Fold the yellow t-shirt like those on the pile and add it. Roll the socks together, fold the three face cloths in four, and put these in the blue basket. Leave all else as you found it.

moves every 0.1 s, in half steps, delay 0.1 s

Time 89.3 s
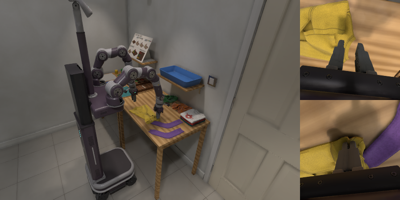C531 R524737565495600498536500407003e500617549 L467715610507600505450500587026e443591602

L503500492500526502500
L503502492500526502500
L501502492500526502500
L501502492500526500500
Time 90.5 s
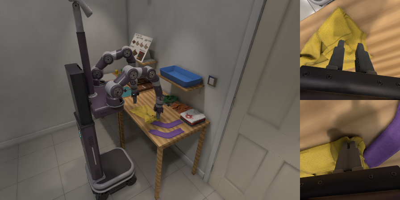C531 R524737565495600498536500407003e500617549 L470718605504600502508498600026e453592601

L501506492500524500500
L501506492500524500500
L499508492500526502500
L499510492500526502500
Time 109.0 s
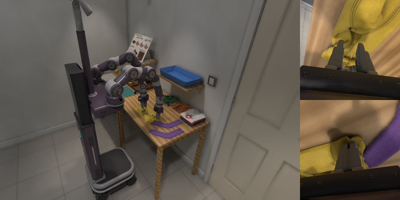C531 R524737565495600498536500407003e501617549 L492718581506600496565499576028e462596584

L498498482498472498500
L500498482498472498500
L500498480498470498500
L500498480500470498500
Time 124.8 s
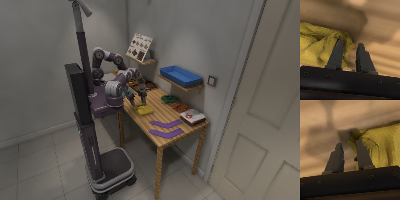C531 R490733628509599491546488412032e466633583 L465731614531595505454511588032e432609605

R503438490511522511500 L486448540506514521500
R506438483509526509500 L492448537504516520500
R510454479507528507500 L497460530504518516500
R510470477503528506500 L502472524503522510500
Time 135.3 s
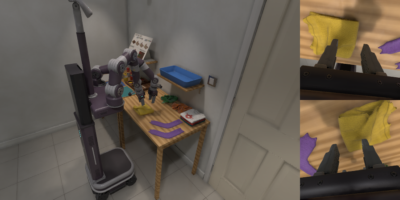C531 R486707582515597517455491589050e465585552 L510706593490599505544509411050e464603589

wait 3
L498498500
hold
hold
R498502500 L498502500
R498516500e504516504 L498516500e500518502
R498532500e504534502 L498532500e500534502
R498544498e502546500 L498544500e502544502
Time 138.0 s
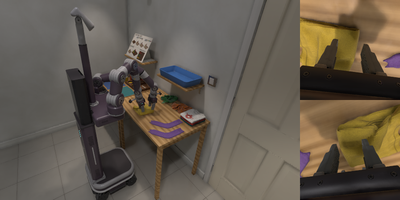C531 R486726583514597519455489589050e465604551 L509725594490599505544509411050e464622589

R491500509505498506500
R492502505e501506494
R494504499500498502500
R497504494498500502500e502504498
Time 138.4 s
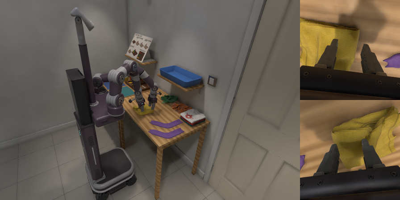C531 R485726585511597522454485588050e465606549 L509725593490599505544509411050e463622589

R503502490496502500500e504502502
R507504487496502496500
R511504487495502494500e509502507
R511504489495502494500e468536445 Le504500500
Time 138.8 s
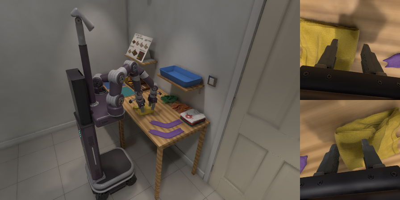C531 R486727583511597520455487588050e466606550 L509725593490599505544509411050e463622589

R509502491495502494500e462538439 Le504500500
R514498482493502491500e472524457
hold
hold
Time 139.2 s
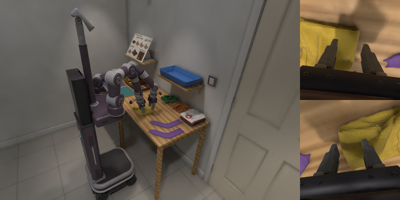C531 R487728581514597518455490589050e462611543 L509724593490599505544509411050e464622589

hold
R500498500
R498498498500500498500
R498502498 L498500498
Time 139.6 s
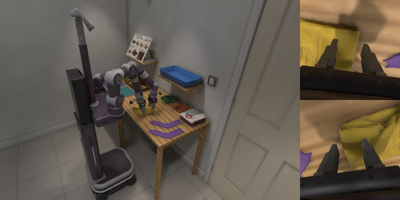C531 R488728581514597517455491589050e461611542 L510725594490599505544509411050e464622589

R498504500 L498506500
R498510500 L498514500
R498516500 L498522502
R498518500 L498524500
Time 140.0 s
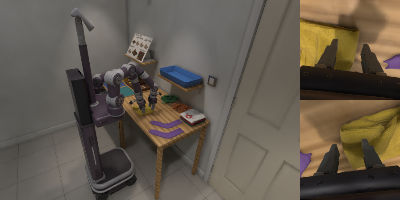C531 R488729581515597517455491589050e461612542 L510726593490599505544509411050e464623589

R498518498 L498524500
R498518500 L500524500
R498518500500502498500 L500524502
R498514500 L498518502
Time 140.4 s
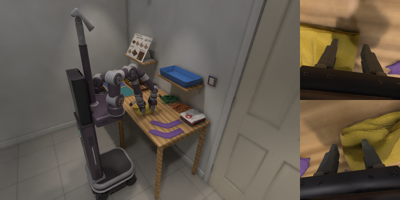C531 R488734581515597517455491589050e462616544 L510732594489599505544509411050e466627589

R498508500 L498512500
R498504498
hold
hold
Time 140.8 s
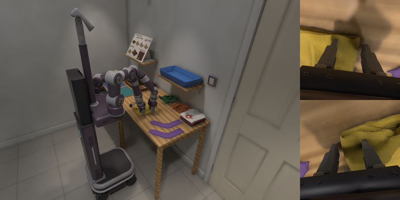C531 R488736581516597517456492589050e462619544 L510735594490599505544509411050e467630590

L498500500
hold
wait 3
R498500502 L498500500
hold
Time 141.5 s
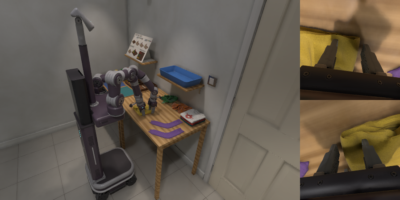C531 R488736581516597517456492589050e462619543 L510735594490599505544509411050e467630590

R498500500 L498502500
R498500500
hold
R498502500 L498500500
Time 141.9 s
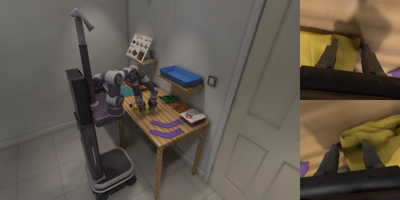C531 R488737581516597517456492589050e462619544 L510736594490599505544509411050e467630590

hold
L498502500
hold
R500500500
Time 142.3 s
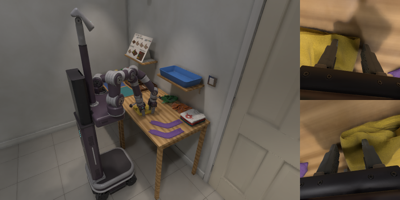C531 R488737581516597517456492589050e462619544 L510736594490599505544509411050e467630590

hold
L498500500
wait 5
R498500500
R498502500 L498502500
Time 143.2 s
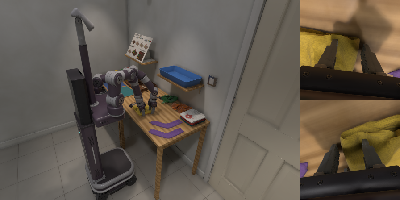C531 R488737581516597517456492589050e462619544 L510737594490599505544509411050e467631590

hold
hold
R500500500 L498500500
R500502500 L498502500
hold
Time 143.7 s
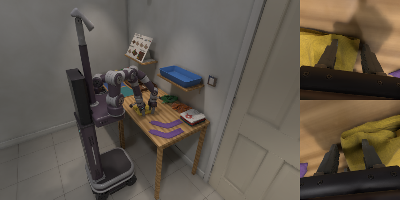C531 R488737581516597517456492589050e462620544 L510737594490599505544509411050e467631590

R498502500 L496502500
R498500502500500500495 L496502502500500500495
R498500502
R498502502498500500495 L496502502498500500494
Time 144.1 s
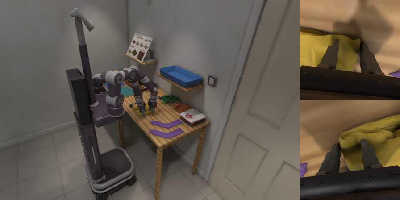C531 R488738582516597517456491589045e462620544 L510737594490599505544509411045e467631590

R498502502
R498502502500500500493 L496502502500500500494
hold
R498502500500500500495 L496502500500500500494
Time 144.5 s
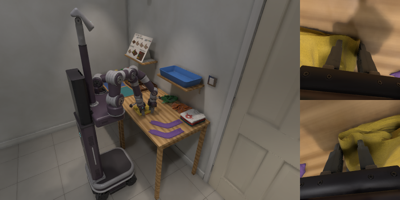C531 R488738583515597517456491589033e462620545 L509737595490599505544509411033e467631590

L496502502
R498502500498500498494 L496502502498500500494
R496502502
R496502502500500500493 L496502500500500500494
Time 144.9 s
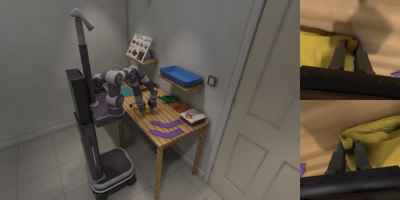C531 R487738583516597517456492589023e462620545 L509737595490599505544509411022e467631591

L496502502
R498504500500500500494 L498502502500500500493
R498502500
hold
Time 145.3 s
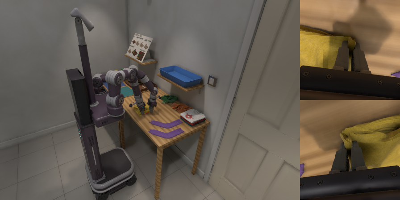C531 R487737583516597518456491589012e462620545 L509737596490599505545509411012e467630591

R500504498498500500500
R498504498498500500494 L498502500498502500494
R498502498500500500494 L498502500498502500494
L498504498500500498500
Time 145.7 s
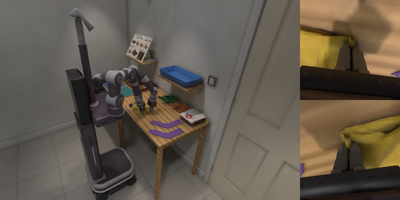C531 R487737584516597517456491589008e462620545 L509737596489599504544509411008e467630591

R500504498 L498502498
R498504498498500500500 L498502498500500500500
hold
hold
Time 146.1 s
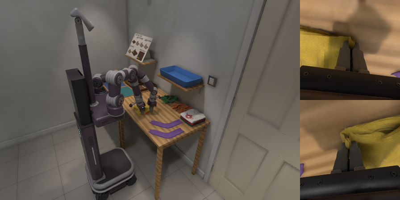C531 R487737584516597517456491589008e462620545 L509737596490599505544509411008e467630591

L498502498
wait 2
R498492498498500498500 L498490500
R496478500 L498476502498498498500
R494458505496498496500 L496456504496498496500
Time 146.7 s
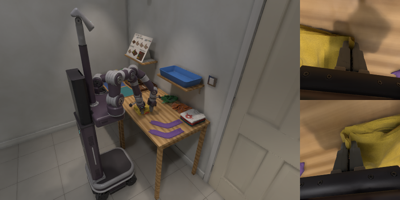C531 R487736584516597516455492589008e461620545 L509735596490599504544508411008e467629591

R491442509494496497500 L495438507493498495500
R489434511492496497500 L493432511493496495500
R487434513491498495500 L491432513493496495500
R487434515493498495500 L491432515493496495500
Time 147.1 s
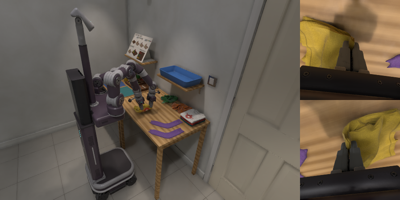C531 R486724586519597513453497588008e457612542 L507723598494600500547503412008e462619593

R486434518493496495500 L490430519493496495500
R482432522493496495500 L486428523495498494500
R479430526495498494500e485454510 L482428526495498494500e479470510
R479430528495498494500 L481430528495496492500e457450516
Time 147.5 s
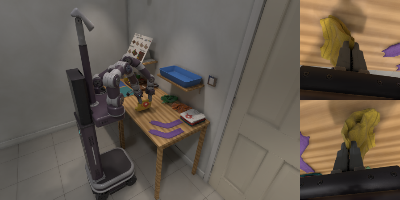C531 R483709590523597509451503587008e453605539 L505708602498600496549497413008e455607597

R480438526495496494500 L481434530497496492500
R484448520495496494500 L484444524497496494500
R491462509495494494500e492482501 L488458517497494494500e484484506
R498472504498486496500 L493468513498486496500e479482508
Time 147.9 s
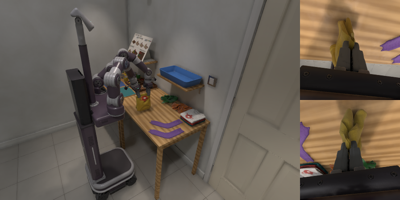C531 R479697595527596507449508586008e449597540 L501696608504600493551492414008e446597600

R502478500498480498500 L495476511498480498500e484486506
R506482495498476498500 L497480508498476498500
R509482493498476498500e503482492 L497482508498476498500e492494503
R511484491498476498500e505482493 L495484509498476498500e490492503
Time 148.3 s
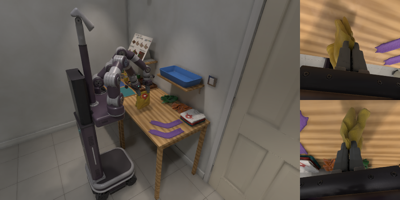C531 R480692595527596510437510577008e449594538 L500691610507599492563490423008e442594601

R511486491498476498500 L497484506498476500500
R513486491498478498500 L496486504500476500500
R515486488498478498500e507484493 L496488504500476498500e496498498
R515488488498476498500 L498488504498476498500e492496501
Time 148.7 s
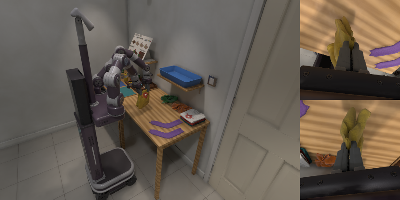C531 R483689593526596513424512565008e450590536 L500688612508599492576488436008e440592601

R515490488498476498500 L498490504498476500500e492496503
R515490490498476498500 L496490504498476500500e494494503
R515492490498476498500 L496492504498478498500e492494503
R515494490498478498500 L498494504500478498500e494496501
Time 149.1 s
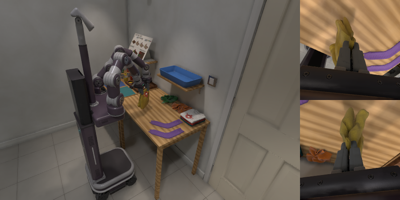C531 R487687591524596517414513549008e451587533 L499686613511599492586487451008e438591602

R513496493498478498500 L498496502500476498500
R514496495498476496500 L498494502498476496500
R516496494495476492500 L498496502497476494500
R518496496495478492500 L498496502497478494500
